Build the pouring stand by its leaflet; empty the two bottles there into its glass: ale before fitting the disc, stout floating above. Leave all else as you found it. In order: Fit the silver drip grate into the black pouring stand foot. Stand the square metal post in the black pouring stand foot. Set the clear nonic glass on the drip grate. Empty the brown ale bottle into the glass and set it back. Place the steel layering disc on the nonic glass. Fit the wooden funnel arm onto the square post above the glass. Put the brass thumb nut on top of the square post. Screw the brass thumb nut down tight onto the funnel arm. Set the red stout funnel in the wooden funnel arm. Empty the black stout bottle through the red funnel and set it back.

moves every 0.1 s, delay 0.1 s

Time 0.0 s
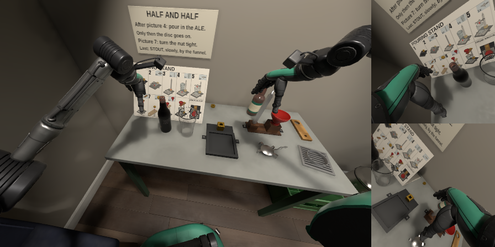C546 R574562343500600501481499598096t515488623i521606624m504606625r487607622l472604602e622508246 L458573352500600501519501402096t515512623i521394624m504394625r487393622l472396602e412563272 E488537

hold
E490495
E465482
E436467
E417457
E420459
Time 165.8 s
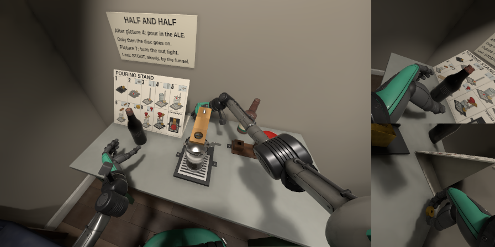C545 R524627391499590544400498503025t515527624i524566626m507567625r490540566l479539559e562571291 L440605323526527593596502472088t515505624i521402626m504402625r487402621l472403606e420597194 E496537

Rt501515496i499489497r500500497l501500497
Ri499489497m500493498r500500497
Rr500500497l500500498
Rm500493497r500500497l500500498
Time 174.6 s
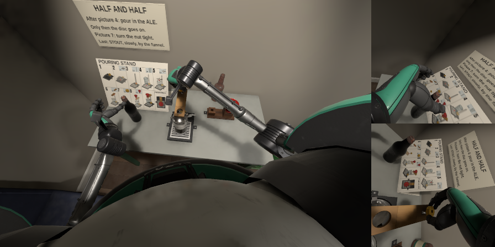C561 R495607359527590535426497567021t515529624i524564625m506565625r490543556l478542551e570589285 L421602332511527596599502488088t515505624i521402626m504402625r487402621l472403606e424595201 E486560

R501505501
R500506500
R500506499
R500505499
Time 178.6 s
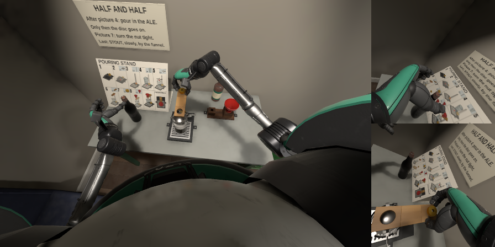C561 R496612359500600504419498559040t515519624i524575626m506575626r490540566l478539560e573587287 L421602332511527596599502488088t515505624i521402626m504402625r487402621l472403606e424595201 E486560

R501498501500454499500
R501499500500453499500
R500499500500452499500
R500499500500452499500
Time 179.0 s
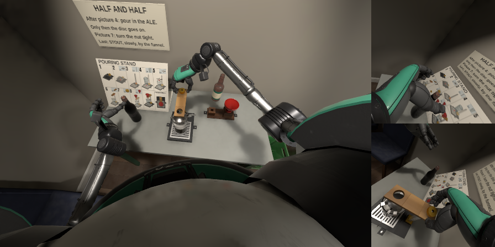C561 R497611359501600504400500502040t515519624i524575626m506575626r490540566l478539560e571579297 L421602332511527596599502488088t515505624i521402626m504402625r487402621l472403606e424595201 E486560

R500499501500453499500
R500499501500453498500
R499499500500453498500
R500499500500461499500
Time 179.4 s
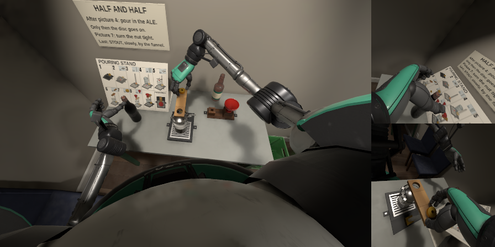C561 R497611360500600504420502439040t515519624i524575626m506575626r490540566l478539560e560570308 L421602332511527596599502488088t515505624i521402626m504402625r487402621l472403606e424595201 E486560

R500500500500476499500
R501500500500490499500
hold
hold
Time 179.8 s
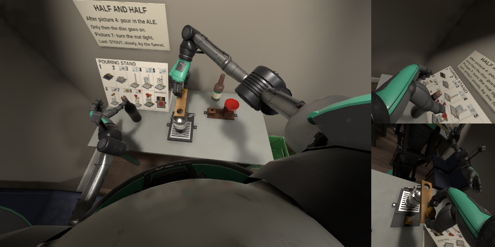C561 R497611360500600504449503414040t515519624i524575626m506575626r490540566l478539560e551563312 L421602332511527596599502488088t515505624i521402626m504402625r487402621l472403606e424595201 E486560

R500500500500500500500
hold
hold
hold
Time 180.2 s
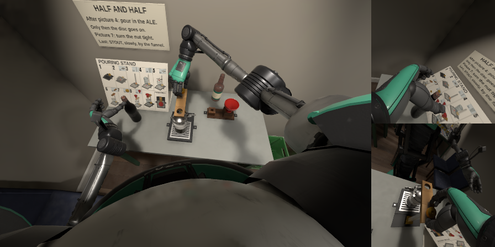C561 R497611360500600503449503414040t515519624i524575626m506575626r490540566l478539560e550563312 L421602332511527596599502488088t515505624i521402626m504402625r487402621l472403606e424595201 E486560

R499501501t500502500i500497500m500497500
R499502502t500508500i500491500m500491500
R500502502500501500500t500510501i500495500m500494500
R500501501500503500500t500504501i500494500m500494500
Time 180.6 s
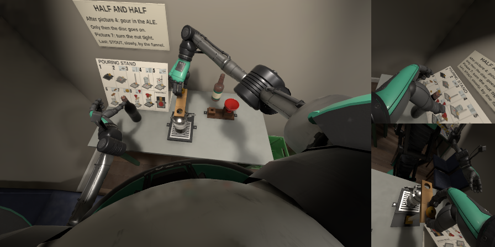C561 R496611360500600503449503414037t515521624i524573626m506573626r490540566l478539560e549562313 L421602332511527596599502488088t515505624i521402626m504402625r487402621l472403606e424595201 E486560

R500500500500508500500t500499500i500499500m500499500
R500500499500515501500t501506498i499495499m500496499r500500499l500500499
R501500500501530501500t502516495i499492498m500492497r500500497l501500497
R501500500500545501500t502520494i499489497m500489496
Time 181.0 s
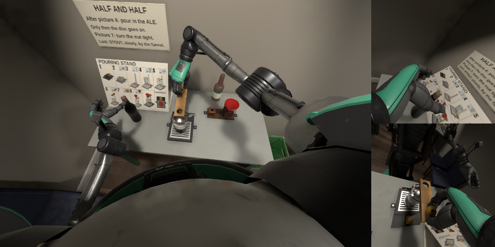C561 R496612360500600504440503420025t515526625i523566625m506566626r490540566l478539559e552564311 L421602332511527596599502488088t515505624i521402626m504402625r487402621l472403606e424595201 E486560

R501500500500553502500t502519494r500500497l501501497
R501500501500556502500t502520494i499490497m499488496r500500497l501501497
R501499501500556502500t503519494i498491497m499489496
R500499500500556502500t503518495i498492498m499490496r500500497l500500498
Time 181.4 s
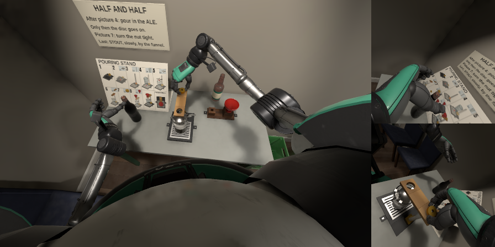C561 R497612361501600504403502476021t514528624i524563625m507565625r490540562l479540555e567576302 L421602332511527596599502488088t515505624i521402626m504402625r487402621l472403606e424595201 E486560

R499500500501555502500t503516495i499493498m500491496l500500498e516522469
R499499500501555502500t502515496i499494498m500492497r500501497l500500498
R499499499500556502500t502514496m500493497l500501498
R499499500500556502500t502513497i499495499r500501498
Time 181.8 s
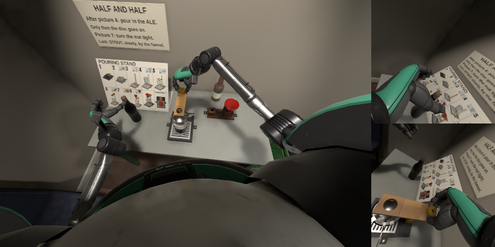C561 R497612361501600503414499551021t515528624i524563625m506565625r490540559l479540553e574584290 L421602332511527596599502488088t515505624i521402626m504402625r487402621l472403606e424595201 E486560

R499499500500556502500t502512497r500501498l500501499
R499499500500556501500l500501499
R499499500500556500500r499501499
R498499500500556500500t502511497m499493498r499502499e462499509
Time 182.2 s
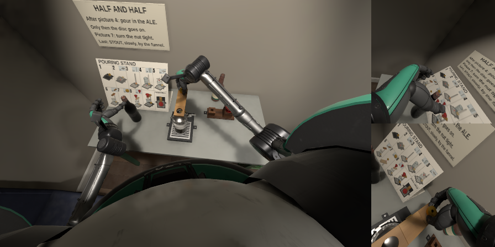C561 R497612361499600502474497597022t515528624i524564625m506565625r490542556l478541551e564592282 L421602332511527596599502488088t515505624i521402626m504402625r487402621l472403606e424595201 E486560

R498499500500556500500m499494498e464491518
R500499501500553500500m500494498r500501500
R500499500500534500500t502510498i499495499
R499499499500514499500
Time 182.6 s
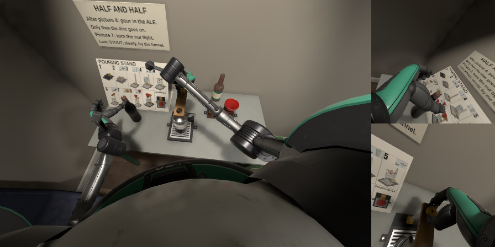C561 R496612361499600503549498587022t515527624i524564625m506565625r490543556l478542551e549590286 L421602332511527596599502488088t515505624i521402626m504402625r487402621l472403606e424595201 E486560

hold
hold
hold
Rt501509498i500496498m500495498
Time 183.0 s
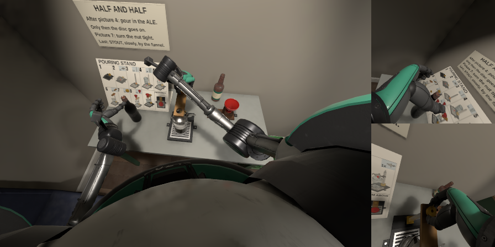C561 R496612361500600504559497581022t515527624i524564626m507565625r490543556l478542551e545590287 L421602332511527596599502488088t515505624i521402626m504402625r487402621l472403606e424595201 E486560

Rt501507499i500497499m500496499
R500499500500496500500t500502500i500499500m500499500
R500499499500489500500t500499500i499501501m500501500
R501499499500473499500i499501500m500501500
